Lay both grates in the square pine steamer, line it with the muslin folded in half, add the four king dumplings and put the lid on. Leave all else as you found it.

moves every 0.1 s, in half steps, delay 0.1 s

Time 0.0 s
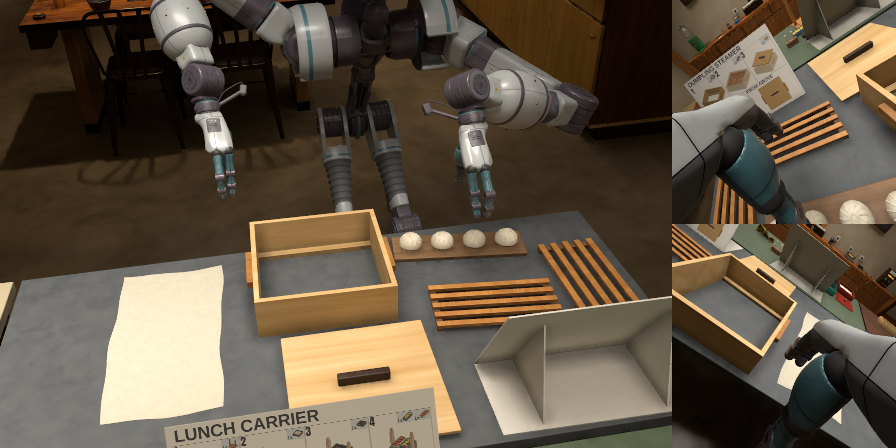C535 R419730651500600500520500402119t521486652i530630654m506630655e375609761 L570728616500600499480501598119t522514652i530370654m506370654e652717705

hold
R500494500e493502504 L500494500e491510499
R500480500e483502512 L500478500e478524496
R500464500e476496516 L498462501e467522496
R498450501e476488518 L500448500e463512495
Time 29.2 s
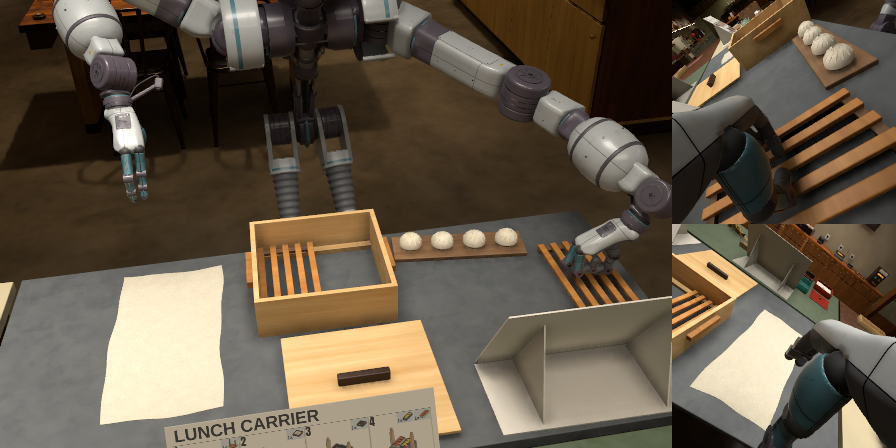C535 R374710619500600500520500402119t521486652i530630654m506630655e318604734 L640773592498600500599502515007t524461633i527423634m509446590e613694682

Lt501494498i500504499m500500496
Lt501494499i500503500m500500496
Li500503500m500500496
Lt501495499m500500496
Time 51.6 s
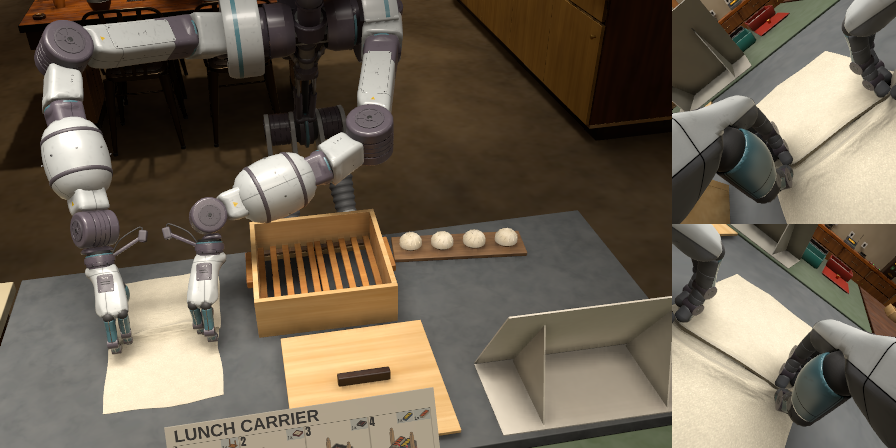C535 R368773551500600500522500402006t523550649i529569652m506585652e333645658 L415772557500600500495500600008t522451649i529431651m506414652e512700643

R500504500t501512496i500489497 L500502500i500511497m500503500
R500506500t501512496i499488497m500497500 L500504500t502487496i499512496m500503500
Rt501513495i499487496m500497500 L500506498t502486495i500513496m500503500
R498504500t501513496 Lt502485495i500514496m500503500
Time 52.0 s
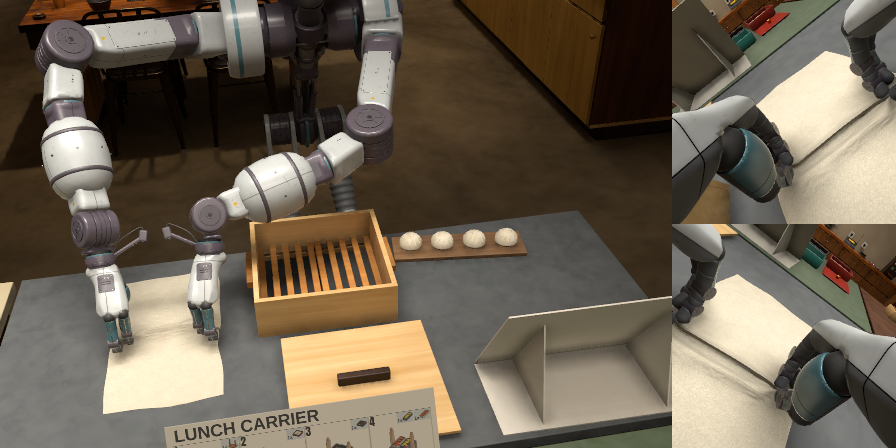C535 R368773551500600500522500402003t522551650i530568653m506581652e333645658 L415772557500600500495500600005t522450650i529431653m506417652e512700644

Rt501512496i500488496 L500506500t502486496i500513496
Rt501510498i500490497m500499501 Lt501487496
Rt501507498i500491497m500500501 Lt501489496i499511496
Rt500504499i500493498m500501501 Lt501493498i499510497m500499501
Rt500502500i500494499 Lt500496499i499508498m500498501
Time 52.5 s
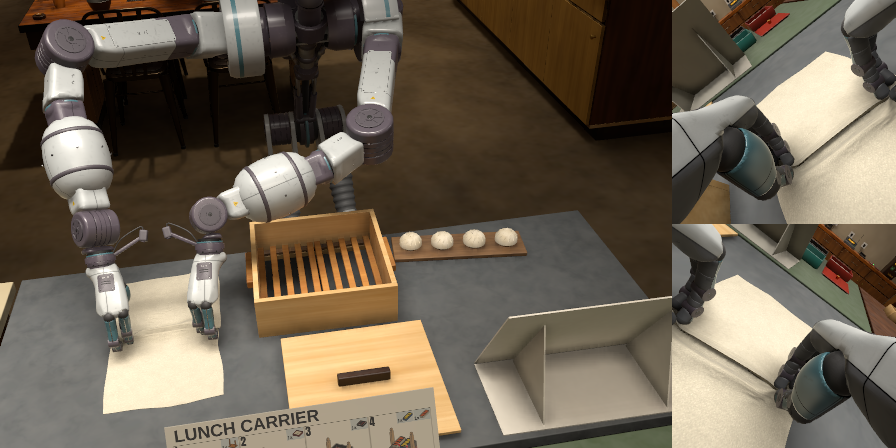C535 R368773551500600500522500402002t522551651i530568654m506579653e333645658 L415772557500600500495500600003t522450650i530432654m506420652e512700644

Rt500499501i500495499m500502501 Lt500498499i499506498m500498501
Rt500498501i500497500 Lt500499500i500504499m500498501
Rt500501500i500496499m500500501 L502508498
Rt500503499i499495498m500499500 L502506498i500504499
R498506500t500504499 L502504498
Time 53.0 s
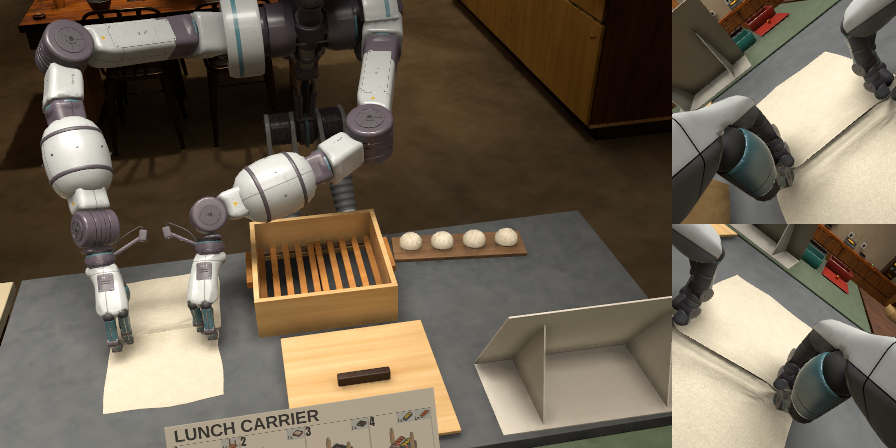C535 R368773551500600500522500402005t522548652i530567654m506581654e333645658 L415772557500600500495500600007t521453652i530434654m506417654e512700644

Rm500499499
hold
Rm500499500
hold
R498502498 L500502498
R498496498 L495496497
R500486500 L493488497
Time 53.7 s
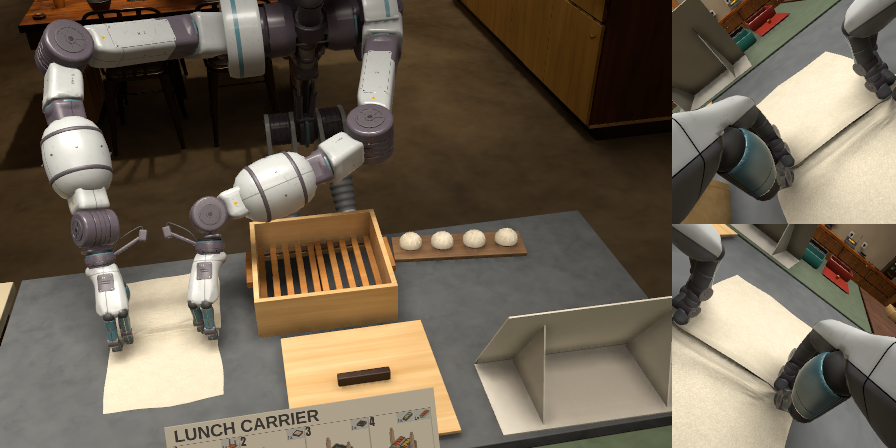C535 R368772551500600500522500402004t521548652i529567654m506580654e333645658 L415772557500600500495500600006t521453652i530434654m506417654e512700643

R502476500 L494478499
R504464499 L496466501
R504456501 L498456500
R502452502i500495499 L500452500e505472493
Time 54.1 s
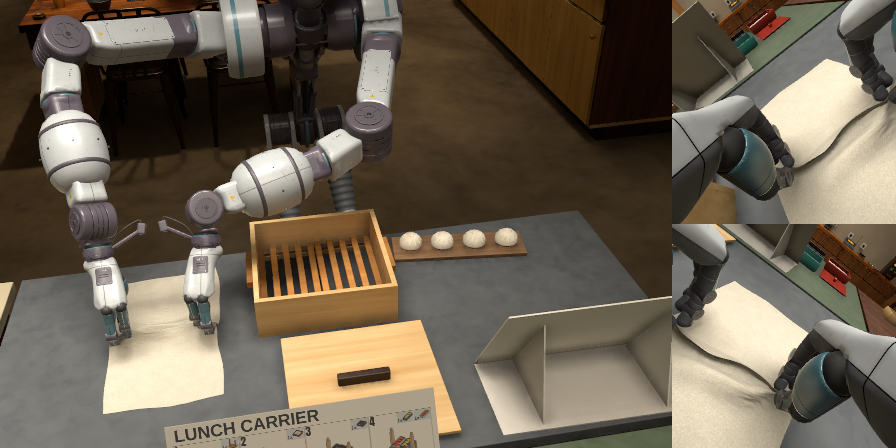C535 R368767551500600500522500402004t521549652i529567654m506579654e332643660 L413766557500600500495500600006t521452652i530434654m506417654e511698643

R500454500 L500452500t501497499e505470493
R500460500t501504499 L498460500e505476495
R500478500i500495498 L500480500502500500500
Rt501505499m500499500
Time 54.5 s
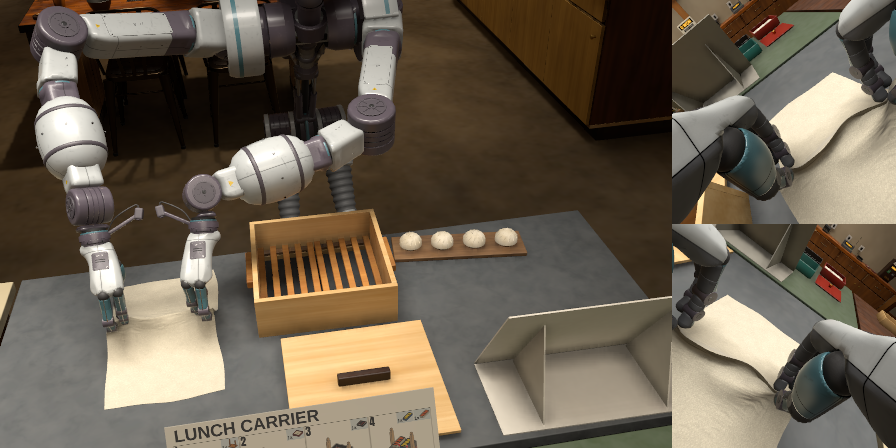C535 R369757551500600500522500402004t521548652i529566654m506579654e329639664 L413757557500600500495500600006t521452651i530434654m506417654e512692642

hold
hold
hold
hold
R498482500 L500482500
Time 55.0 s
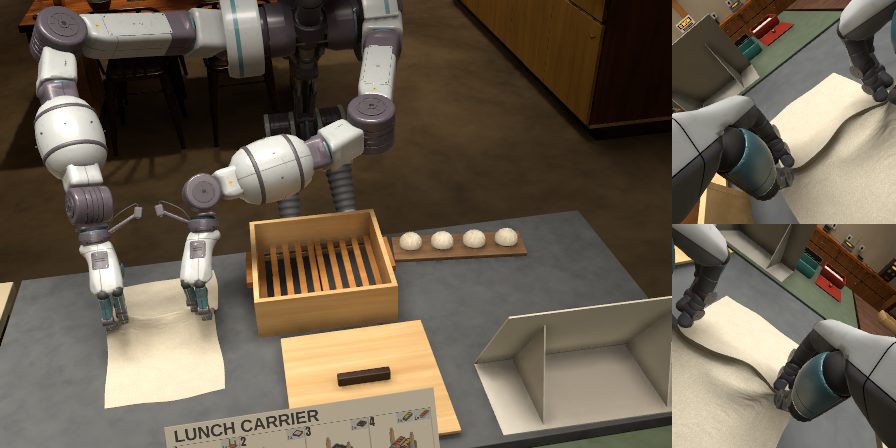C535 R369757551500600500522500402003t521549652i530566654m506579654e329639665 L414757557500600500495500600006t521452651i530434654m506417654e512692641

R498460500 L500460498
R498430500 L500430498
R498410502 L500412502e507454491
R500396500 L500396502e507442491
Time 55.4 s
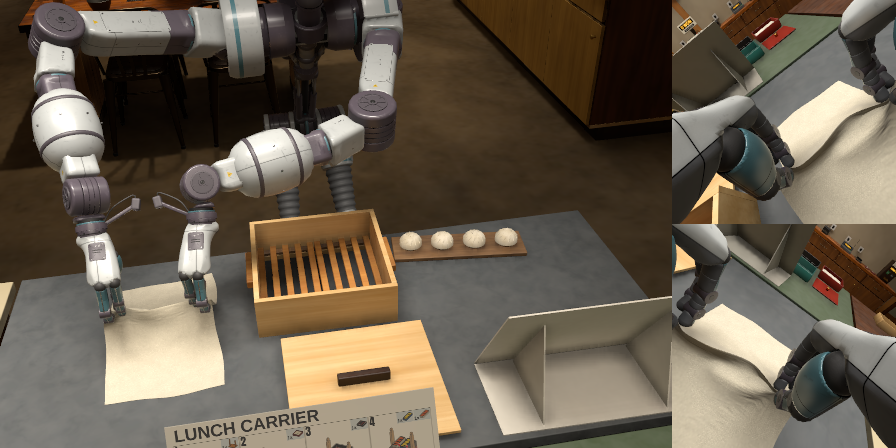C535 R368749551500600500522500402003t521549652i530566654m506579654e327637668 L414749556500600500495500600006t521452651i530434654m506417654e513688641

R502392500 L500392502e505442493
R500390500 L500390498e499440494
R500392500 L500392498e499424496
R500390498 L500390500e497410496
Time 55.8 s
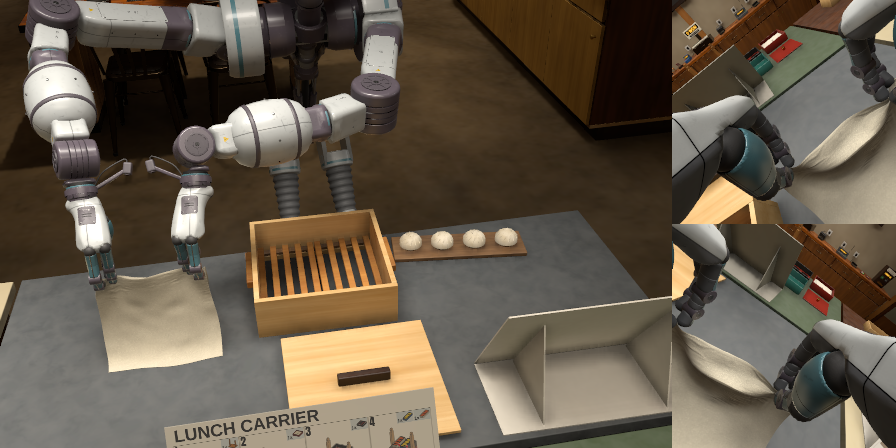C535 R368726551500600500522500402003t521549652i530566654m506578654e323632676 L414726557500600500495500600006t521452651i530434654m506417654e514676639

R500388500 L500388500e496414501
R502390502500500502500 L502390500e499410506
R508390501 L506390501e501414508
R527398504 L527398504e524434508
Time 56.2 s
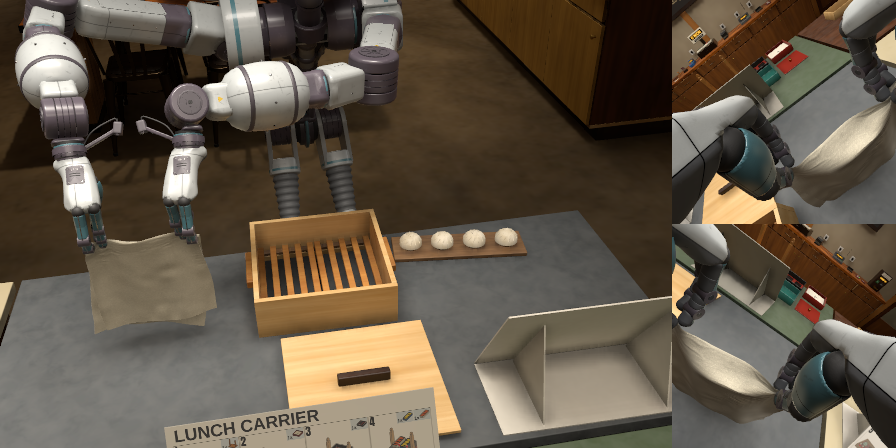C535 R368702551500600500522500402003t521549652i530566654m506578654e322627681 L414702557500600500495500600006t521452651i530434654m506417654e514657639

R550412508 L552414508e550438508
R579440513500498500500 L579440513e581438509
R601470520 L598468518e605462509
R609488520e519476491 L609488520500502502500e615500507
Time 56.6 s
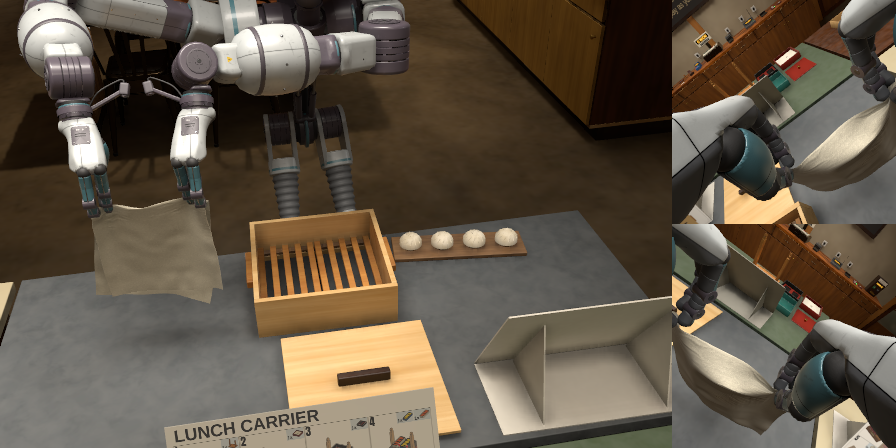C535 R378684553500600500522500403003t521549652i530566654m506578654e326618682 L423684559501600500495500600006t521452651i530434654m506417654e524642641

R609496520500498500500e539452481 L611500520e617518509
R607506521502498500500 L609508520e614518515
R607504523 L609506520e607514521
R607504523 L609504522502502500500e604512525
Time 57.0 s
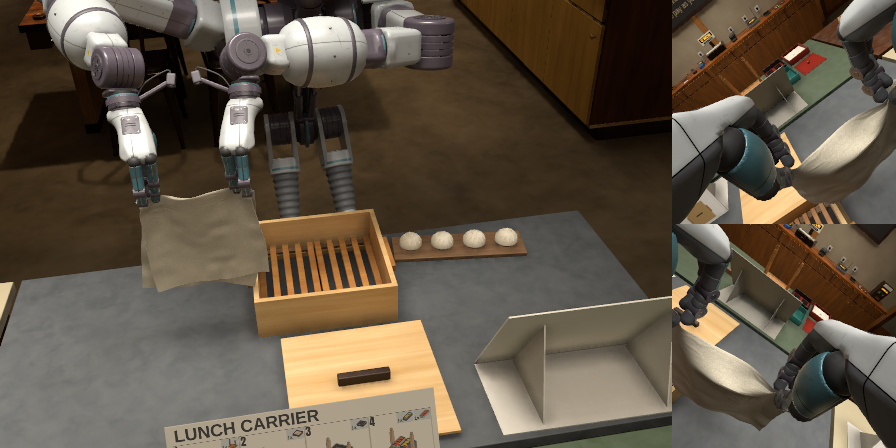C535 R402682557499600500523500403003t521549652i530566654m506578654e334608678 L446682563499600499496501600006t521452651i530434654m506417654e548643643

R607504523500498500500 L609504522e600510530
R607502523 L609504522e599508536
R607502523500498498500 L609502520e594508539
R609504522e542492461 L607502521e592510543
